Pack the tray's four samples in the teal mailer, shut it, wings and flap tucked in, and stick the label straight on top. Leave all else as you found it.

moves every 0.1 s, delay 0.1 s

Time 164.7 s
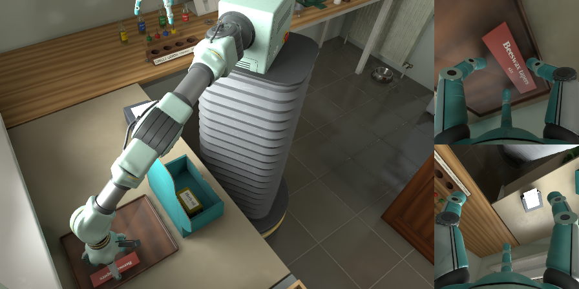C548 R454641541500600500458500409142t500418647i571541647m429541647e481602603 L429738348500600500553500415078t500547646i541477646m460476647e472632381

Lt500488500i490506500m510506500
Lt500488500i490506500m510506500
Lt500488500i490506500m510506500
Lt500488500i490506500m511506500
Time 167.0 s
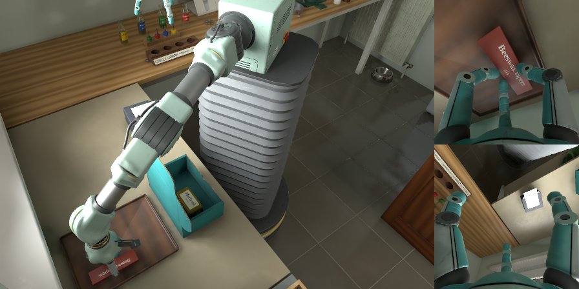C548 R454641541500600500458500409142t500418647i571541647m429541647e481602603 L429737348500600500553499415032t500528646i516485644m485485644e472632381

Lt500508501i512498502m487498502
Lt500506501i506500501m494500501
Lt500504501i502501500m498501500
Lt500505500i504498500m496498500
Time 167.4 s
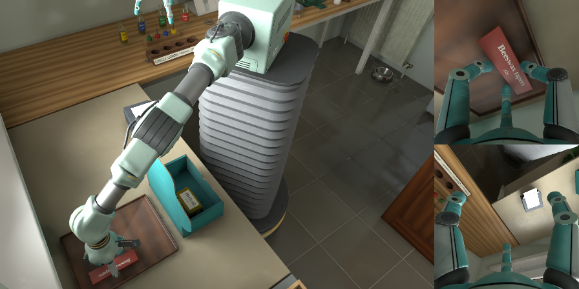C548 R454641541500600500458500409142t500418647i571541647m429541647e481602603 L429737348500600500553500415054t500536647i530482647m470482647e472632381

L502494501t500511500i511494500m489494500
L502490501
L502486502
L502485502
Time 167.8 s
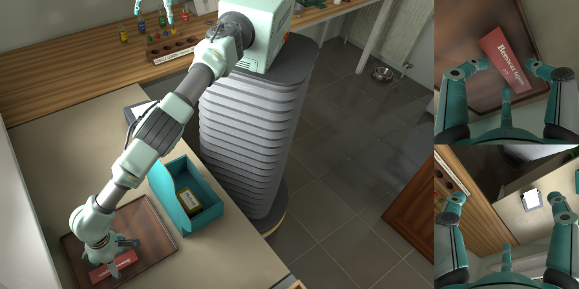C548 R454641541500600500458500409142t500418647i571541647m429541647e481602603 L429736348500600500553500415074t500546647i539477647m461477647e473632381

L502488501500499501500
L502492501
hold
L502497501500500500500
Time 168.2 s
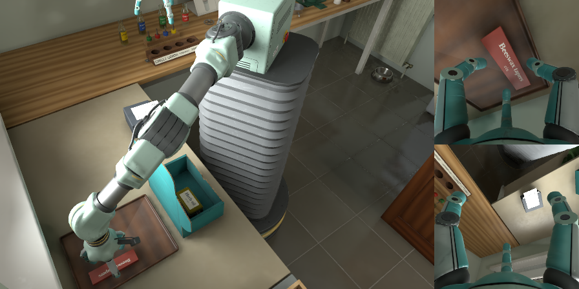C548 R454641541500600500458500409142t500418647i571541647m429541647e481602603 L429734348500600500554500416078t500547647i541476647m460476647e476631379

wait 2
L500502503500501500500
L499507504500502500500
L499511505
L500513504500502500500
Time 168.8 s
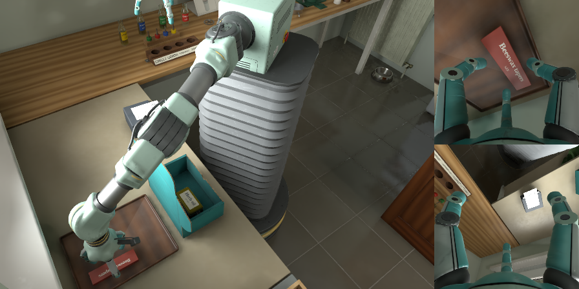C548 R454641541500600500458500409142t500418647i571541647m429541647e481602603 L429734348500600500553500415078t500547647i541476647m460476647e475631380

L501511503
L502508501
L502504501
hold
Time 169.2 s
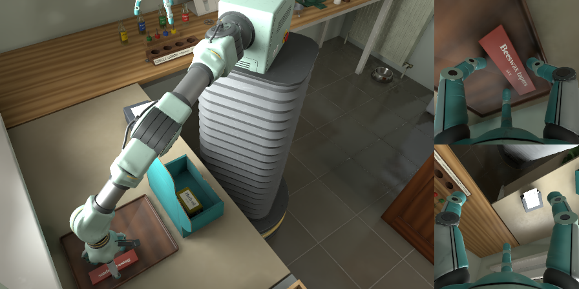C548 R454641541500600500458500409142t500418647i571541647m429541647e481602603 L428739349500600500552500414078t500547647i541476647m460476647e471633382

hold
Lt500496500i496502500m504502500
Lt500488500i490506500m510506500
Lt500488500i490506500m510506500
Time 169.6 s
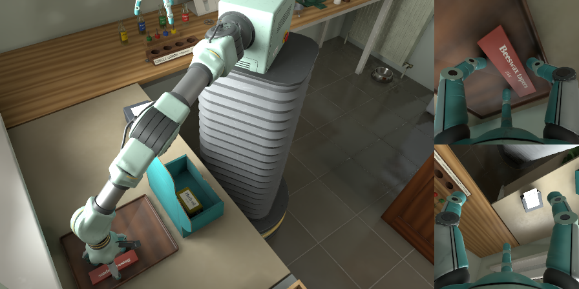C548 R454641541500600500458500409142t500418647i571541647m429541647e481602603 L429740349500600500552500414077t500547647i540477647m460477647e470633382

Lt500488500i489506500m510506500
Lt500487500i489506500m511506500
Lt500500499i489507500m508505500
Lt500496499i497503499m503503499
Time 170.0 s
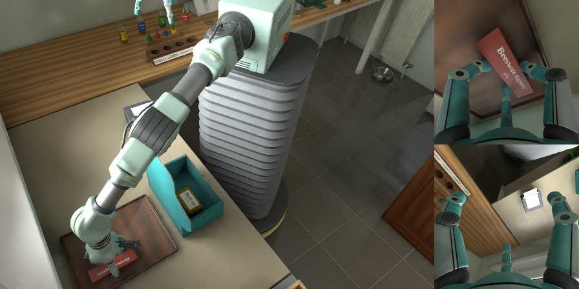C548 R454641541500600500458500409142t500418647i571541647m429541647e481602603 L429739349500600500552500414053t500534647i530482647m471482647e470633382

Lt500491496i492507496m507507496
Lt500483495i490508494m511509494
Lt500482494i488509494m512511494
Li491510496m509510496
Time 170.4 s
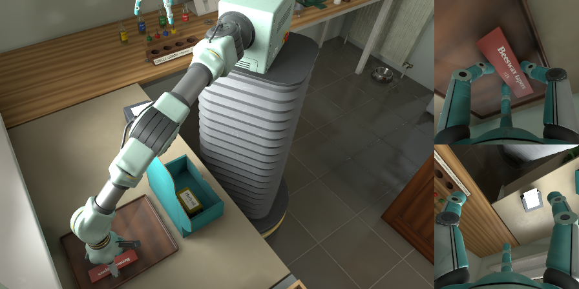C548 R454641541500600500458500409142t500418647i571541647m429541647e481602603 L429740349500600500552500414046t500535647i524483646m476484646e470633382

Lt500485495i496510497m504511497
Li499511498m502511498
hold
Lt500484495i500511498m501512498
hold
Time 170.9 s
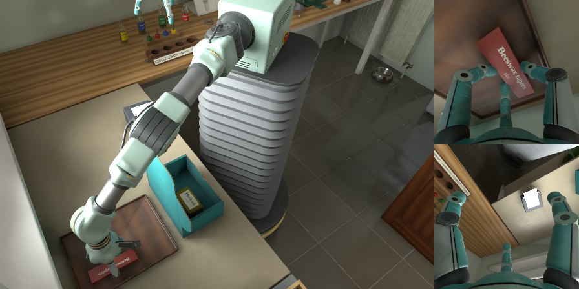C548 R454641541500600500458500409142t500418647i571541647m429541647e481602603 L429740349500600500552500414040t500535647i520485644m480485644e470633382

Li501511498m500512497
L502496502
L502487504
L501475508500501499500i502511499m499512498
L499461517500503499500
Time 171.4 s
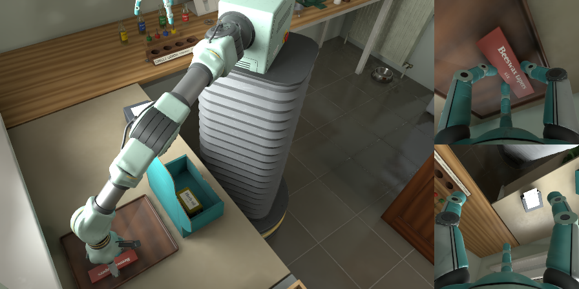C548 R454641541500600500458500409142t500418647i571541647m429541647e481602603 L429739349500600500552500414041t500535647i521485644m480486644e471633382

L496451526500506499500
L493444538500509499500
L491440546500511499500
L490440555501513499500
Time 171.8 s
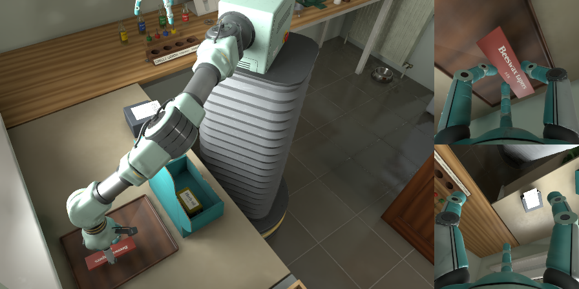C548 R454641541500600500458500409142t500418647i571541647m429541647e481602603 L428727356501600501547500412041t500536647i521486645m480486644e482628377

L490442560502515499500
L491446564502516499500
L492448566502517498500
L494451568503517498500
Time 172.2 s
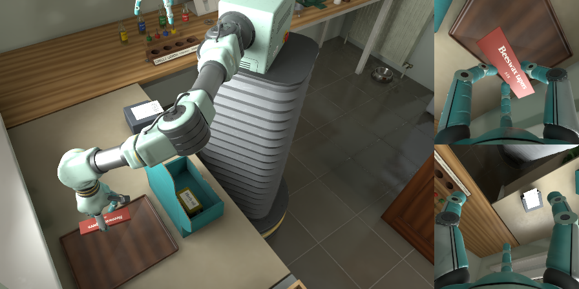C548 R454641541500600500458500409142t500418647i571541647m429541647e481602603 L424709373502600502534501406041t500536647i521486645m480486644e488622375

L496453569503517498500
L499455571504518498500
L503457572504518499500t500482494i502511498m498511498
L508459573505519499500
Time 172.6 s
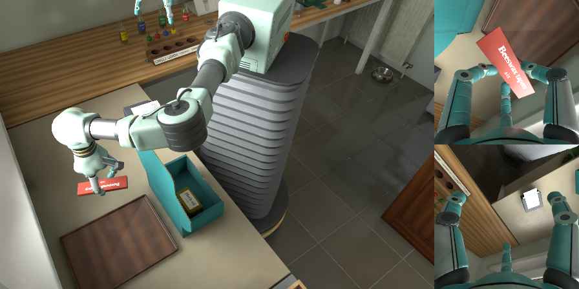C548 R454641541500600500458500409142t500418647i571541647m429541647e481602603 L422695394505600504516503401041t500536647i521486645m480486644e487620375

L513461574506519499500
L520465573507520498500
L527469573508521498500e481507506
L537477569509522499500e487508504
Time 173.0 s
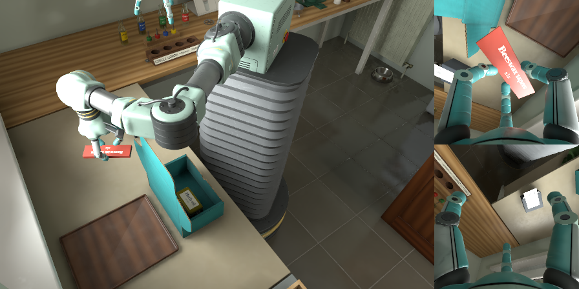C548 R454641541500600500458500409142t500418647i571541647m429541647e481602603 L425683417507599508496508400041t500536647i521486644m480486644e482620377

L546484564511523499500
L558497551513524500500
L567509536514525499500
L571522514515524500500
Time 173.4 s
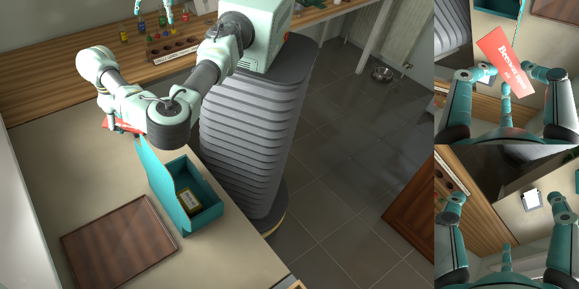C548 R454641541500600500458500409142t500418647i571541647m429541647e481602603 L437677437511598515472518406041t500536647i521486644m480486644e480622378

L571531494515523500500e565489485
L566538476512520502500e575487487
L561541464509519503500e576485491
L555542455504518506500e570483498
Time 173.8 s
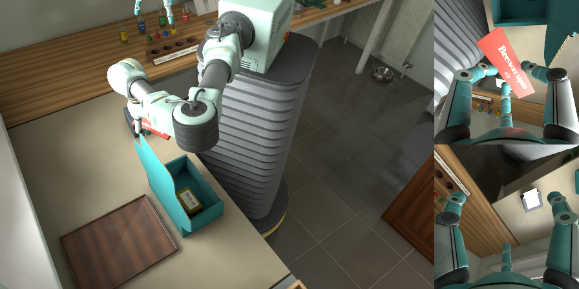C548 R454641541500600500458500409142t500418647i571541647m429541647e480602603 L459686439516595526450531419041t500536647i521486644m480486644e498619373

L550541450499518508500e564481502
L545539445493518510500e557480505
L541536444487518512500
L535534446483517512500
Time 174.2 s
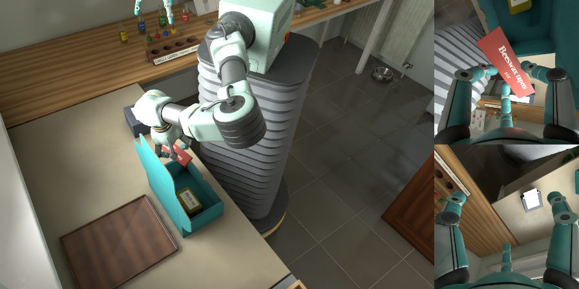C548 R454641541500600500458500409142t500418647i571541647m429541647e481603603 L474699425514596526433528431041t500536647i521486644m480486644e519613373

L529532451482516512500
L521531461484513510500
L515530471487510508500
L509522483491506505500
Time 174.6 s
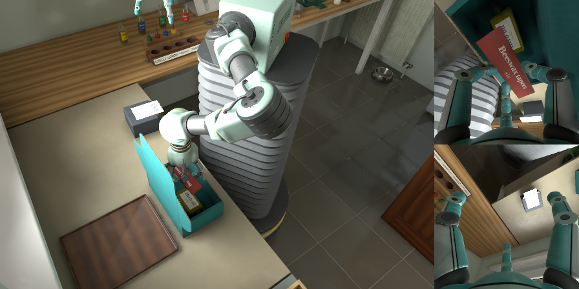C548 R454641541500600500458500409142t500418647i571541647m429541647e481602603 L483710408504600508420508441041t500536647i521486644m480486644e530609375

L505513492
hold
hold
hold
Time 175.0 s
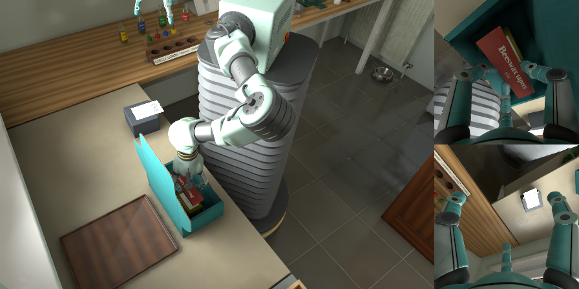C548 R454641541500600500458500409142t500418647i571541647m429541647e481602603 L485716403500600500417500445041t500536647i521486644m480486644e530612375

hold
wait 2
L501500499
hold
L501500499
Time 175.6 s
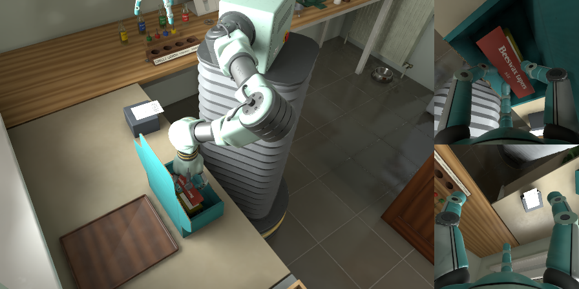C548 R454641541500600500458500409142t500418647i571541647m429541647e481602603 L485716403500600500417500445041t500536647i521486644m480486644e530612375

hold
hold
L501509500
L501518501
L501527501
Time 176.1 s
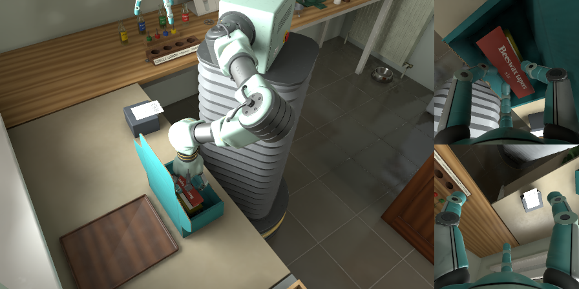C548 R454641541500600500458500409142t500418647i571541647m429541647e481602603 L485718403500600500417500445041t500536647i521486644m480486644e530612375

L501528501
L502525500
L502520501t500486496i499504500m501504500
L502513500t500495499i501503500m499503500
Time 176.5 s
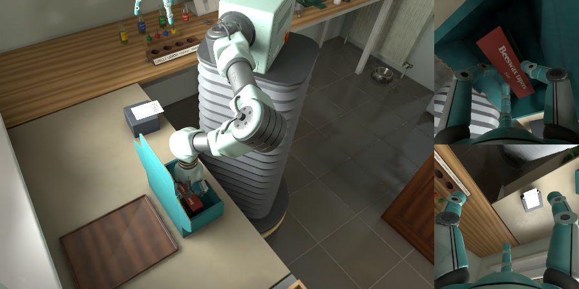C548 R454641541500600500458500409142t500418647i571541647m429541647e481602603 L485727403500600500417500445041t500536647i521486644m480486644e527619373

Lt500501500i501500500m499500500
Lt500503500i502500500m498500500
Lt500503500i504499500m496499500
Lt500504500i505498500m495498500
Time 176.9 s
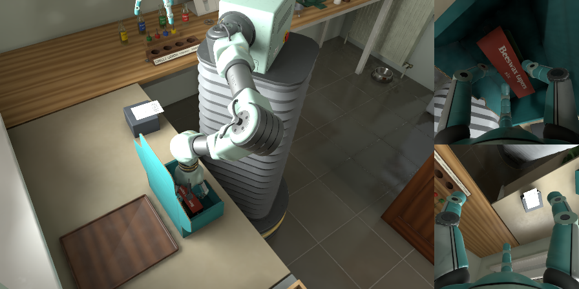C548 R454641541500600500458500409142t500418647i571541647m429541647e481602603 L485729403500600500417500445045t500539647i521485645m479485644e526621373

Lt500506499i512495501m487495501
Lt500504500m489496502
Lt500499500i509497502m491497502
hold
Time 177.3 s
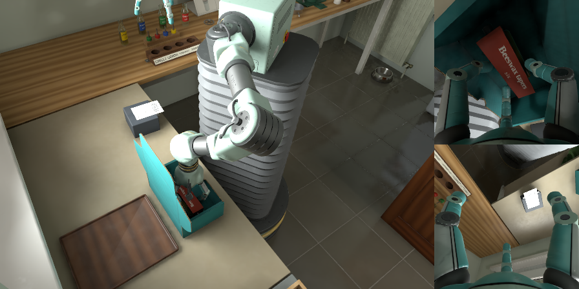C548 R454641541500600500458500409142t500418647i571541647m429541647e481602603 L485729403500600500417500445063t500544647i532480646m468481646e526621373

Lm498499501
Lm498499500
Li501500500
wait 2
Rt500508500i493496500m507496500 L501488501
Rt500512500i490494500m510494500 L502477501t500495500i496502500m503502500e509487503
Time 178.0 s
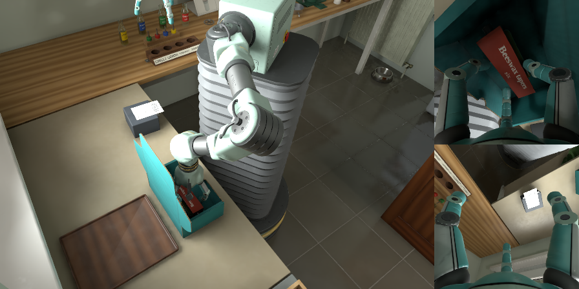C548 R454641541500600500458500409142t500418647i571541647m429541647e481602603 L485729403500600500417500445066t500541647i536480647m464479646e526621373

Rt500511500i490494500m510494500 L502464501t500487500i489506500m510506500e515475504
Rt500509499i491495499m509495499 L504458502t500487500m510506500
Rt500506500i491495500m509495500 L506457503t500487500i489506500m510506500
Rt500505500i491495500m509495500 L509461505t500494500i495503500m509505500
